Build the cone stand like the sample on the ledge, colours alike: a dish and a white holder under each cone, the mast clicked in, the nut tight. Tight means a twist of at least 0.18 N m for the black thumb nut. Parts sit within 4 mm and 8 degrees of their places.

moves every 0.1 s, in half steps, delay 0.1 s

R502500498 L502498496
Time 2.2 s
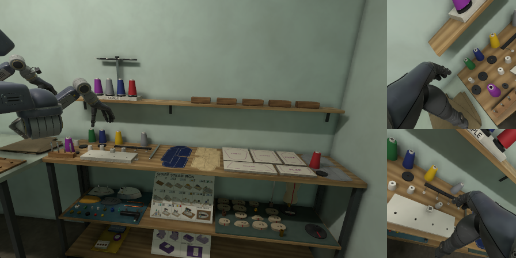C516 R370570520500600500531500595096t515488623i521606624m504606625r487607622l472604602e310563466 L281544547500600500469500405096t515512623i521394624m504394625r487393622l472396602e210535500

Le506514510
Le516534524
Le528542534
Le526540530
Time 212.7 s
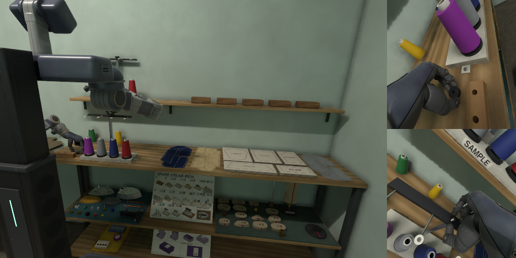C516 R374567545496600499505501600009t518530606i518563608m506545563r490542557l479538554e446546506 L315627547501600501408501460019t516470624i524435625m506438625r490460558l479461553e286593465

Le460482500
Le448474502
Lr499499499l500499499e446470504
L500498498e444464506
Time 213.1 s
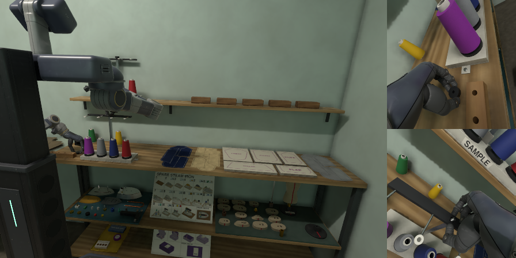C516 R374567545496600499505501600009t518530606i518563608m506545563r490542557l479538554e446546506 L315627547501600501408501460019t516470624i524435625m506438625r490459557l479460552e279590465

Le444460508
Lr500498499l500499499e444456510
Le446452514
Le452450516
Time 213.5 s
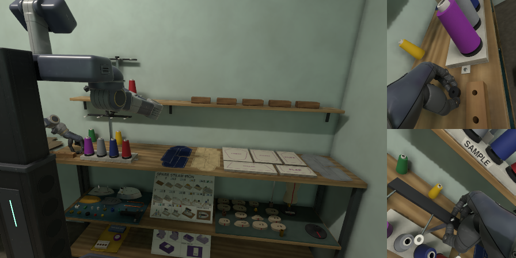C516 R374567545496600499505501600009t518530606i518563608m506545563r490542557l479538554e446546506 L315627547501600501408501460019t516470624i524435625m506438625r490458556l478459551e267581466

Le470466512
hold
hold
hold
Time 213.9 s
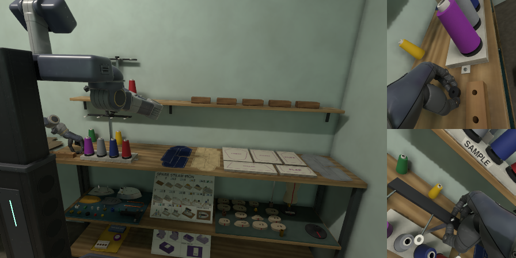C516 R374567545496600499505501600009t518530606i518563608m506545563r490542557l479538554e446546506 L315627547501600501408501460019t516470624i524435625m506438625r490457555l478458550e260574468

R502504498t500502499i501496499 L502476490502498500500
Rt500501500i500499500 L506450482
Rt500498500i500502500 L514434470504494500500
R502498498t500497501i500503500 L524428460504492500500e484488474
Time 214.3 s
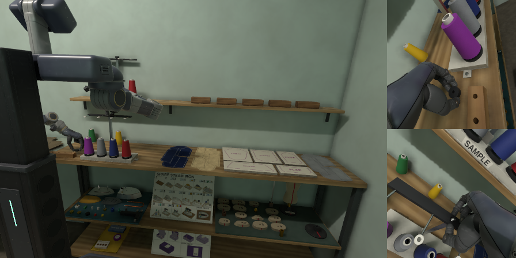C516 R374567545496600499505501600009t518530607i518563608m506545563r490542557l479538554e446546506 L316620545501600502409502459019t515470624i524435625m506438625r490457555l478458550e259573466

R506474492t500495501i500504500 L530422452504492500500
R514450484502498498500t499492501i499508500m500499503r500499502l500500501e506466508 L534420446506492500500
R530448464504494498500t499495500i499506500m500499507l500500502e542448496 L538422442506490500500
R546462442506492498500t499498499m500499509r500499506l500501504e570434481 L540422442504490498500
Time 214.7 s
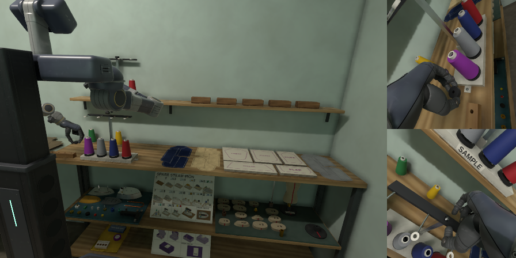C516 R376561543497600500504500600019t517523608i517569608m506544564r490541557l479538554e446543507 L322603535501600507412504452019t516470624i524435625m506438625r490457555l478458550e256571460

R557476430506492498500r500499504e582430467 L540422444504490498500
R559488428504492498500i500500499m500500505l500500503e584438455 L542422446504490500500i498510497
R559494428504490498500r500500502e574466447 L544422452504488498500
R557498428504490498500r500500502l500500502e564496445 L546420462502488498500
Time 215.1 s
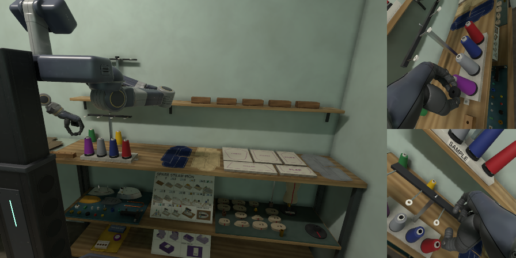C516 R388556529498600505497495600020t517522607i517571608m506543573r490540562l479539558e463529500 L331586523501599510416507446019t515470624i523435625m506438625r490457555l478458550e254570459

R557502428504492498500m500500501r500500502e569492435 L550420480500486498500
R553502436504492498500r500500502e565482429 L554420500498484498500
R532502460r500500502 L556424524496482498500
R510500484 L560432543494482498500
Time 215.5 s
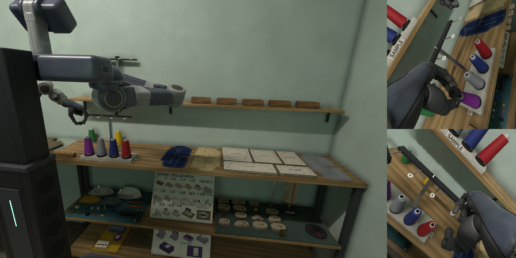C516 R399557515500600508491492599020t517523606i517571607m506543574r490540565l478539560e477526486 L342568521501599511423508437019t516470624i523435625m506438625r490457555l478458550e254561481

R500500498 L564442553494484498500
L568454557494484498500e563432599
L574466559494484498500e569442583
L578478559494484500500e575456571
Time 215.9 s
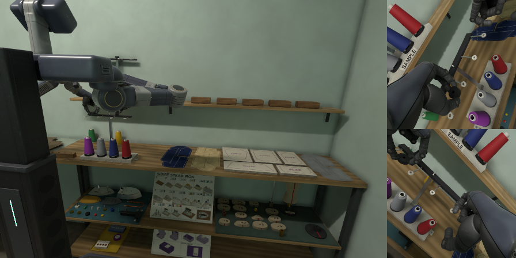C516 R399557514500600508491492599020t517523606i517571607m506543574r490540566l478539560e479526484 L354558531501600506431506428019t516470624i523435625m506438625r490457555l478458550e266545508

L580494559494484500500e576470557
L574504555494486500500t500483495i499510497
L544506532498492500500
L512504508
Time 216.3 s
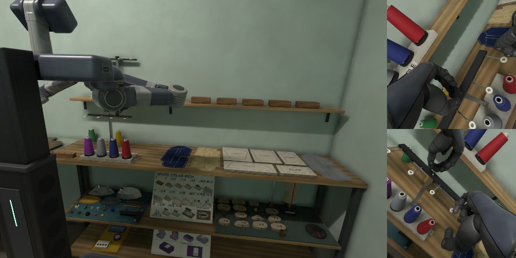C516 R400557514499600508491492599020t517523606i517571607m506543574r490540566l478539560e479526484 L373555545500600501440501420019t515470624i523435625m506438625r490457555l478458550e283537522

L498502498
hold
hold
hold
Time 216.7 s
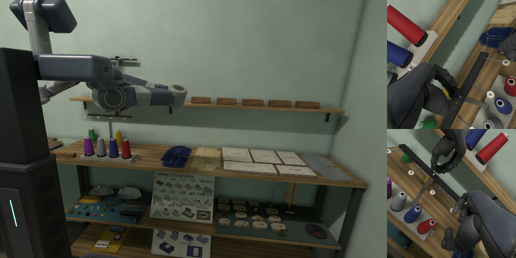C516 R399557514500600508491492599020t517523606i517571607m506543574r490540566l478539560e479526484 L373556545501600501441502420019t515470624i523436625m506438625r490457555l478458550e285537522

L498500498
hold
hold
L498500498
hold
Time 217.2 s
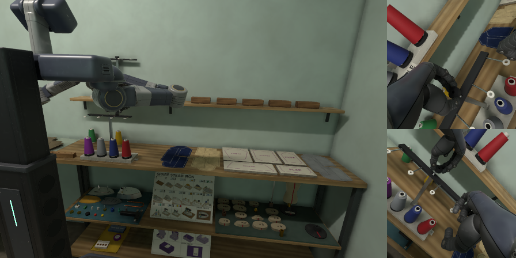C516 R400557514499600508491492599020t517523606i517571607m506543574r490540566l478539560e479526484 L373556545501600501440502420019t515470624i523436625m506438625r490457555l478458550e285537522

hold
L498502496
L498506496
L496508496
L496508496
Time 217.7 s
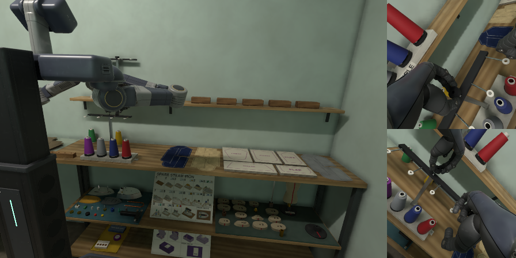C516 R400557514499600508491492599020t517523606i517571607m506543574r490540566l478539560e479526484 L373556545501600501440502420019t515470624i523436625m506438625r490457555l478458550e284538522

L498510496
L500510498
L500510498
L498506498
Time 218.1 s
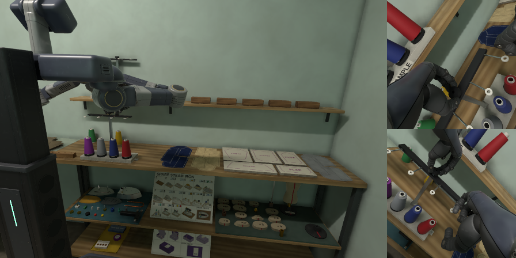C516 R400557514499600508491492599020t517523606i517571607m506543574r490540566l478539560e479526484 L372559545501600502440502420019t515470624i523436625m506438625r490457555l478458550e284539521

L500498498
L500498498
hold
hold
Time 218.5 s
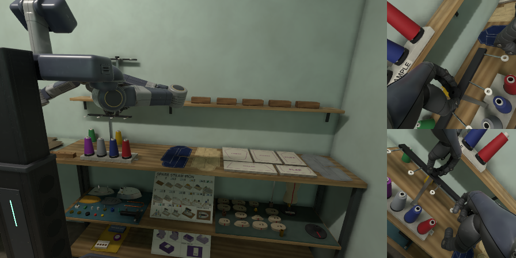C516 R400557514499600508491492599020t517523606i517571607m506543574r490540566l478539560e479526484 L373559545501600502440502420019t514471624i523436625m506438625r490457555l478458550e284540521

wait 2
L500500502t502484495i499508497m500507497
L502500504t501493498i500504499m500503499
L508498512t499500500i500499500m500499500
L510498518500498500500t500501500i500497500m500498500
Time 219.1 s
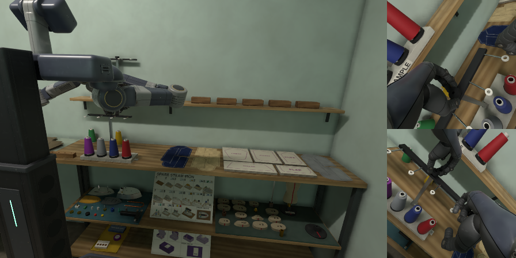C516 R399557514500600508491492599020t517523606i517571607m506543574r490540566l478539560e479526484 L373559545501600501440501420020t515473624i523437625m506439625r490457555l478458550e284540521

L502498524500488500500t500500499i500495500m500495500
L492500526502478500500t500498499i500495500m500495500
L488500528502472498500m500496501
L494498526502472498500t500492499
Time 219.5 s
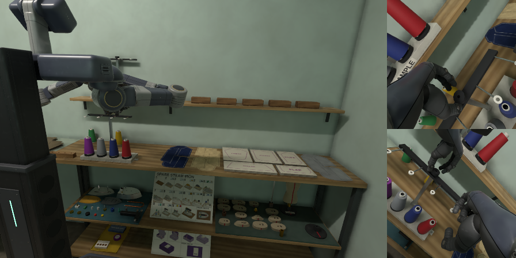C516 R399557514499600508491492599020t517523606i517571607m506543574r490540566l478539560e479526484 L373559549500600501447501415034t515483625i523433625m506435625r490457555l478458550e286539522

L502498520502472500500t501491499m500499500
L510498514502472500500t501491499
L516498506502472500500t502493499e532482514
L518498500502472500500t503496499
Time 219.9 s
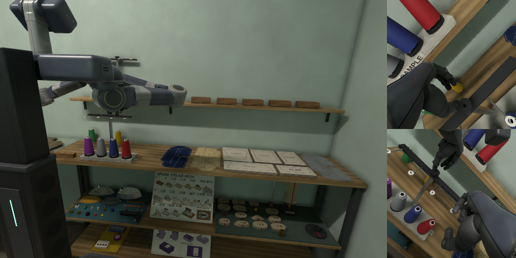C516 R399557514500600508491492599020t517523606i517571607m506543574r490540566l478539560e479526484 L373559555501600502469502405028t512475624i523431625m506433625r490457555l478458550e290537524

L518498492502472500500t504499500
L516498486502472500500
L512500482502472500500t505505501
L506500478502472500500t504507501e532480508
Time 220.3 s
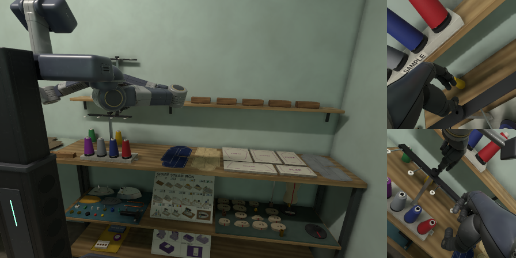C516 R400557514500600508491492599020t517523606i517571607m506543574r490540566l478539560e479526484 L375559554500600503486503401022t513469622i523431625m506433625r490457555l478458550e297535527

L496500474502472500500t503509502e516462508
L488500474502472500500t500511502e510460506
L478500478500472500500t498512502e506462502
L470500484500472500500t494512502e498462502
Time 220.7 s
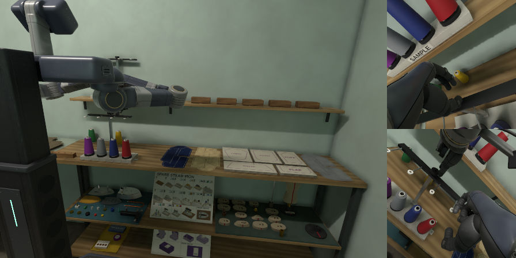C516 R400557514499600508491492599020t517523606i517571607m506543574r490540566l478539560e479526484 L375559550500600505510505401025t521472623i523431625m506433625r490457555l478458550e302528528

L464502490500474500500t492509501e490466498
L462502496500480502500t489505500e484466496
L466500508500488502500t489499499e478474496
L476498516t491494499e480482496
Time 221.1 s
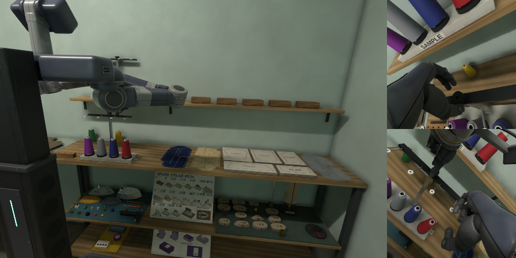C516 R400557514499600508491492599020t517523606i517571607m506543574r490540566l478539560e479526484 L370559548499600505525505403040t518487625i523431625m506433625r490457555l478458550e300521528

L488500522t495491499e486482496
L500500522t499491499e496478496
L512498518t503493500e508480500
L520498512t505495500e516482502
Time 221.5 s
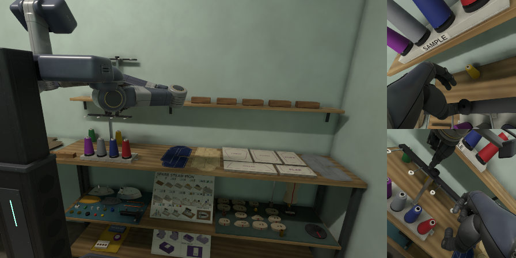C516 R399557514499600508491492599020t517523606i517571607m506543574r490540566l478539560e479526484 L367559553498600505527505404033t508480624i523431625m506433625r490457555l478458550e298516527

L526498504t507497501e522492504
L528500496t508499501e526498504
L526500488t509503501e524490502
L520502480t507506501e520484500
